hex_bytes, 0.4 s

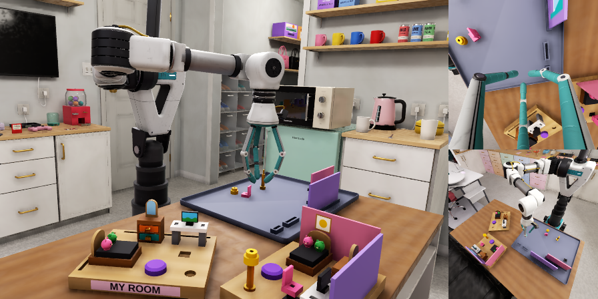R 104 253 891, 0 100 0, 14 0 -99, 26, tips 0 -20 199, 17 10 199, -17 10 199. Base. Camera 374, 1 20 98, 100 -3 0

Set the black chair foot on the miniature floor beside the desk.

B914E48057F77F5709D92800800800800800800800800800800800800
